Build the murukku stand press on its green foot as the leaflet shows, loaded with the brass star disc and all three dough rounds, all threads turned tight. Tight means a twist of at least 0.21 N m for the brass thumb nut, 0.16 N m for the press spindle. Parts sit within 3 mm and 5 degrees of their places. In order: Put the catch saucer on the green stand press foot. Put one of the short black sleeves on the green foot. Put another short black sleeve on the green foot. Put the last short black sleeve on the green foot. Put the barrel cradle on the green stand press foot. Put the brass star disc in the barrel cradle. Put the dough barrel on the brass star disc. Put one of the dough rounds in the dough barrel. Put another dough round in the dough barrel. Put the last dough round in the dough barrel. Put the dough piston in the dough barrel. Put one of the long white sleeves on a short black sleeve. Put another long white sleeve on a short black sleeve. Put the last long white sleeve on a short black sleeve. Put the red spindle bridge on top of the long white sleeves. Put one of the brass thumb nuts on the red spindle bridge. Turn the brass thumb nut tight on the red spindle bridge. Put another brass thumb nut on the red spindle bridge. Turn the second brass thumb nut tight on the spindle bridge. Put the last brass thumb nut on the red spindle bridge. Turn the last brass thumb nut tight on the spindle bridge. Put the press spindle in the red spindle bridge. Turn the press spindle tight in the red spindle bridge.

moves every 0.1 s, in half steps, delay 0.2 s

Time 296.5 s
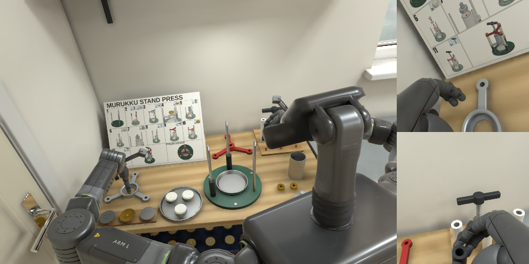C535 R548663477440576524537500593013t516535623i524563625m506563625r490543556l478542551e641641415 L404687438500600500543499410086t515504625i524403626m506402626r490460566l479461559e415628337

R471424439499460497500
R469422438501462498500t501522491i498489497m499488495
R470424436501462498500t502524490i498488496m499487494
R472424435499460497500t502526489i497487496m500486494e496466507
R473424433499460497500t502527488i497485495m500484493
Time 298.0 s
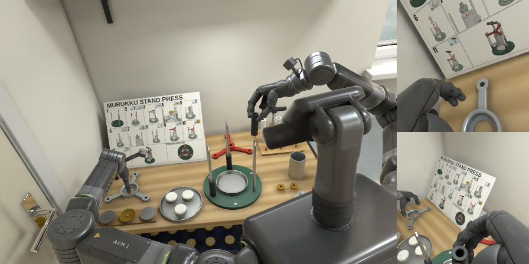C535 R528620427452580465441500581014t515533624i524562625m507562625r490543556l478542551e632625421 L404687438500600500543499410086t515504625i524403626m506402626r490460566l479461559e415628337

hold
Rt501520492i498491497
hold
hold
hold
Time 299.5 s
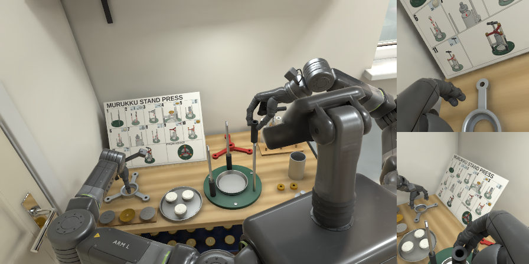C535 R527626424455584468437495577014t515533624i524563625m507562625r490543556l478542551e633628421 L404687438500600500543499410086t515504625i524403626m506402626r490460566l479461559e415628337

R503588497
R503602499
R501610498
R501610498
R503610499
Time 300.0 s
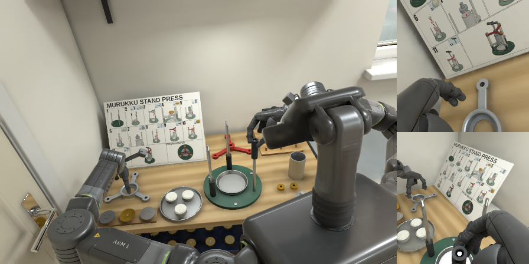C535 R527650424455584469437495577014t516533624i524563625m507562625r490543556l478542551e639638416 L404687438500600500543499410086t515504625i524403626m506402626r490460566l479461559e415628337

R503606499
R503600497e512534483
R501578498
R503556499
R501538498
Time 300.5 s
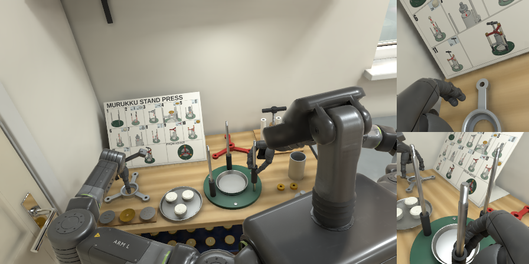C535 R528675424455584468437495577014t516534624i524563625m507562625r490543556l478542551e643648412 L404687438500600500543499410086t515504625i524403626m506402626r490460566l479461559e415628337

R503528499
R501516498
hold
hold
hold
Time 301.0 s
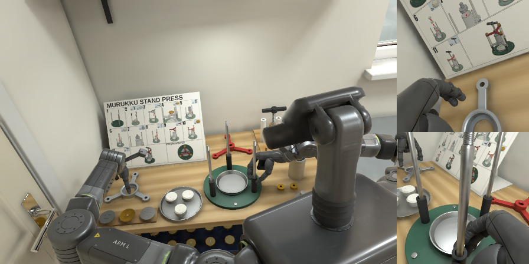C535 R528682424455584469437495577014t516534624i524563625m507562625r490543556l478542551e643651411 L404687438500600500543500410086t515504625i524403626m506402626r490460566l479461559e415628337

Rt500510497i499496499m500495498
Rt499500500i500500501m500499500
Rt500499500i500501500m500501500
Rt500499500i500501500m500501500
Rt500498500i500502500m500502500
Rt500498500i500503500m500503500
Rt499493500i500505500m500506500r500498503l501498502
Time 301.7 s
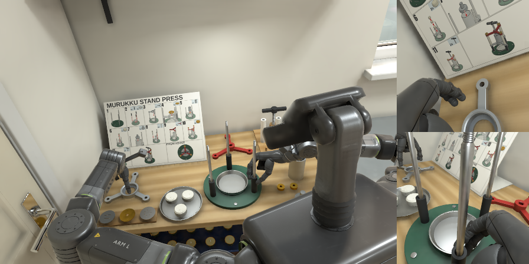C535 R528683424455584469437495577019t516531624i524566626m507565625r490543556l478542551e643651411 L404687438500600500543499410086t515504625i524403626m506402626r490460566l479461559e415628337

Ri500503500r500499503l500499503
Ri500502500r500498506l501498506
Rr500500504l500499504
Rr500500502
Rr500500502l500500502
Rr500500502
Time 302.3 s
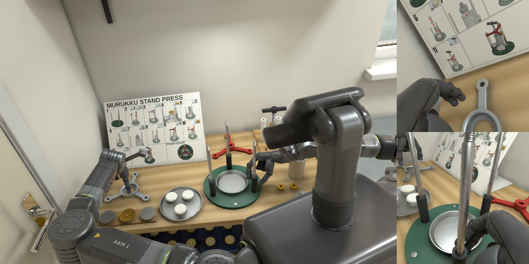C535 R528683424455584469437495577031t515524624i524570626m507570625r490541564l478540558e643651411 L404687438500600500543499410086t515504625i524403626m506402626r490460566l479461559e415628337

Rr500500502
Rr500500502l501500501
R504494501t500497500i500503500m499502500 L501500498
R513476506r500499501l501500501 L503508499502494501500
R523456513t500497500m500503500r500499501 L503518497502488501500e502500507
R526440517t500493500i500507500m500507500 L503532497499488502500
R525438514501498498500t500488501i500512500m500512500 L501536498499490502500
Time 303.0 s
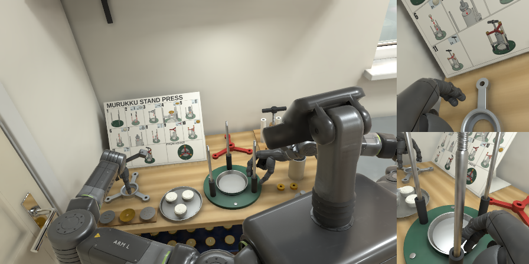C535 R530678426455584469437495578036t515521624i524572626m506572625r490541566l479539559e645648410 L404690437500600500547500412086t515504625i524403626m506402626r490460566l479461559e415629337

R524454512504490493500t500484501i500516500m500516500 L501538498500494500500
R526472510510482488500t500488500 L501526498t500499500i500502500m500502500
R545484516514476483500 L501514498t500494500i500508500m500507500
R566486523516474482500 Lt500490500i500511500m500511500
R573490527518472483500 Lt500491500i500511500m500511500
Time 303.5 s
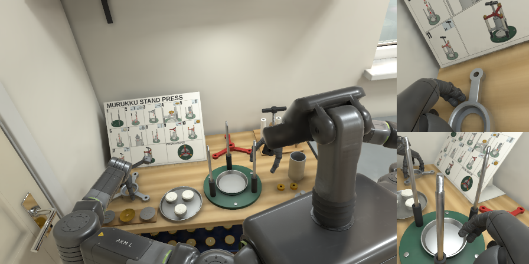C535 R538669430465589470429496570070t515505625i524590626m506590625r490540566l479539559e648642409 L404698437500600500551500414080t515502625i524406626m506405626r490460566l479461559e416631339

R568494525520470483500 Lt500492500i500504500m500505500
R554496521520470483500 Lt500502500i500499500m500500499
R543496516520472483500 Lt501485500i499508500m500507499r500499499l500500499
R539498514522472484500 Lt502466496i499518499m500516497r500500497l500500497
R546498514523472486500 Lt504453490i498525497m499522495l501500497
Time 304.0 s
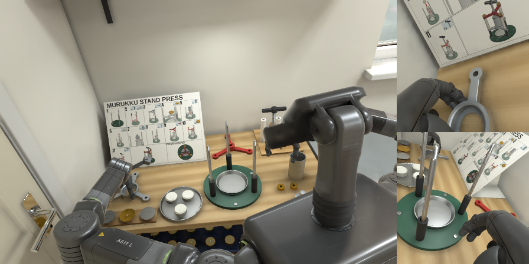C535 R554668436486597479413498549071t515504624i524590626m506590625r490540566l479539559e653638405 L404698437500600500551500414066t514495625i524413626m506414625r490460566l479461559e416631339

R554496515523472488500 Lr500500497
R558496516522474490500 Lt505453488i498526496m499523494r500500497l501499498
R548498513517478493500 Li498526496m500523494r500500497l500499498
R537498508513484493500 Lt504454488r500500497l500500498
R522498503508492496500 Lt503456489i498525496m500522494r500500497l500500498
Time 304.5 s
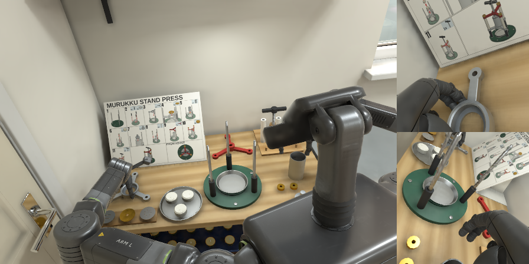C535 R568668441499600497404499527071t515504624i524590626m506590625r490540566l479539559e658636400 L404698437500600500551500414062t515492625i524414626m505416625r490460561l479460555e416631339

R508498500 Lt503461492i498522497m500519495l500499498
Lt502469495i498517498m500515497r500499498l500499498
Lt501478498i498513499m500511498
Lt501483499i499510500m501508499l500499499
Lt501485499i499509500m501507499r499499499l500499499
Lt501481499i499511500m500508499
Lt501469496i498517498m500514497r499498500
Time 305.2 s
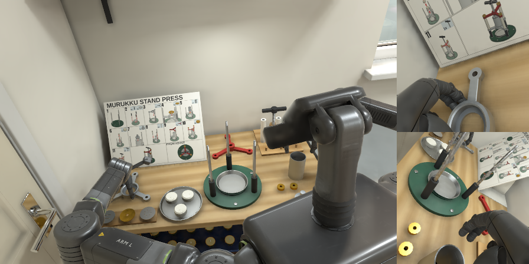C535 R570668442500600500403500524071t515504624i524590626m506590625r490540566l479539559e659635399 L404698437500600500551500414063t515494625i524415625m506417625r490458557l478458551e416632339

Lt502460493i498521498m500518496r500498500
L503496499t502459492i498522498m500519496
Lt503458491i498522497m500519495r500499499
Lt503460492m500519496r500500499
Lt502462493i498521497m500518496
Lt502465494i498519498m500517497
Lt502467495i498518498m500515497
L503484499t502470496i498516498m500514497
L505464497500498500500t501472496m500513497
L518438495t501472497i498515499
L540422492t501472497e497464491
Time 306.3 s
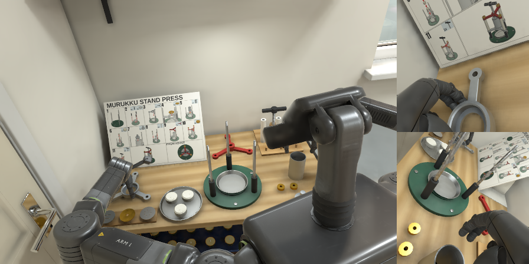C535 R570668442500600500403500524071t515504624i524590626m506590625r490540566l479539559e659635399 L405695437500600500551500414063t515494625i524415625m506417625r490457556l478458551e415630339

L561412492500498500500t501473497m500512498e499458496
L573408494e502462501
Re500496500 L578412497t502469496i499516498m500513497e505464510
L582414500e511462518
L584414505e517456526
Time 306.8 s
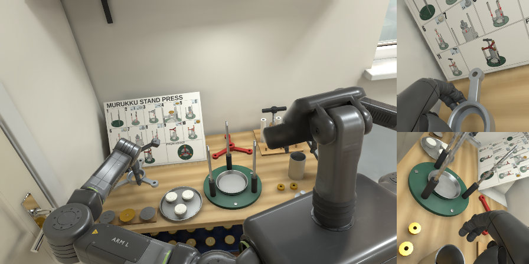C535 R570668442500600500403500524071t515504624i524590626m506590625r490540566l479539559e659635399 L420674436500600500553501415063t515494624i524415625m506417625r490457556l478458551e415621337

L586416508
L587418510t501471497
L586422512500498500500
L588424515
L590428513e540456548
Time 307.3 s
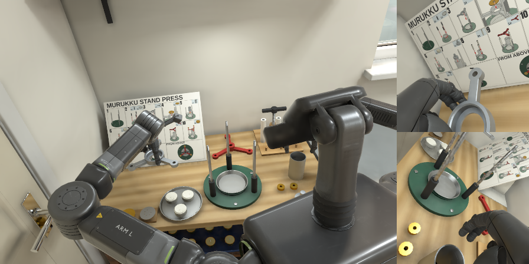C535 R570668442500600500403500524071t515504624i524590626m506590625r490540566l479539559e659634399 L442653439500600500553501415063t515495624i524415625m506417625r490457556l478458551e421611346

L593432512t502469496e546454546
L598438510e550458547
L603448507t502468496i498516499e554464548
L606452502e556462543
L607464492500498500500
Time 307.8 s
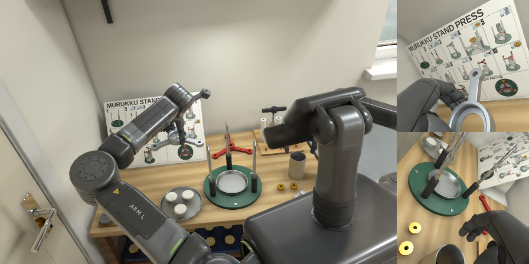C535 R570668442500600500403500524071t515504624i524590626m506590625r490540566l479539559e659634399 L470636442500600500554500416063t514495624i524415625m506417625r490457556l478458551e433600358

L608474483
L610482476501498498500t502467495i498517498m500514497
L606490470e556476530
L592494468500498500500
L570496470
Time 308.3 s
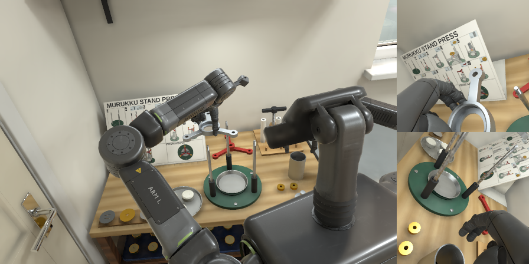C535 R570668442500600500403500524071t515504624i524590626m506590625r490540566l479539559e659634399 L495632438500600501555500416063t514494624i524415625m506417625r490457556l478458551e447593367

L544498480t502469496i498516498
L518498489t502470496m501513497
hold
L499496497t501471497i499515499m501512498
Lt501472497
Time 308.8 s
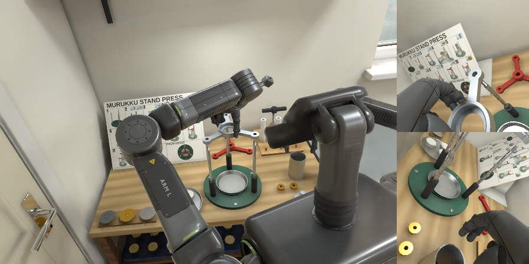C535 R570668442500600500403500524071t515504624i524590626m506590625r490540566l479539559e659634399 L506632434499600500555501417063t515494624i523415625m506417625r490457556l478458551e453591370

L501498498
L499508497501500498500
L497520497
L497526497501500498500
L499530497
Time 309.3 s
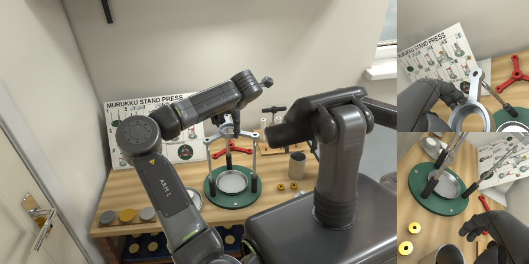C535 R570668442500600500403500524071t515504624i524590626m506590625r490540566l479539559e659634399 L506635434500600500555500417063t515494624i524415625m507417625r490457556l478458551e453592370

L499536497
L499544497e496514505
L499560496
L499574497t502471497
L499582497
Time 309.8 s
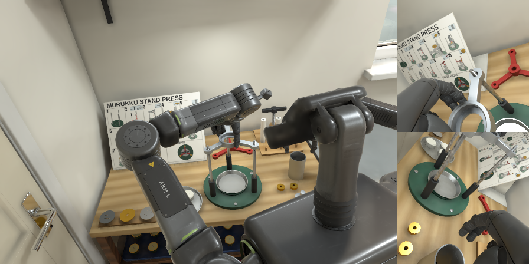C535 R570668442500600500403500524071t515504624i524590626m506590625r490540566l479539559e659634399 L506646434500600501555500417063t515494624i524415625m507417625r490457556l478458551e451597372

L499582497
L499580497t502469496m500513497
L501574498i498516498m500514497e502536513
L501558498e503524509
L499542497
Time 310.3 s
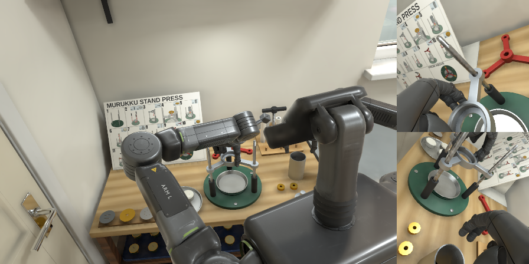C535 R570668442500600500403500524071t515504624i524590626m506590625r490540566l479539559e659634399 L506668434501600500555500417063t515494624i524415625m507417625r490457556l478458551e450608375

L499530497
L499522496
L501510496t502470497i498515499m500513498
L499502497
hold
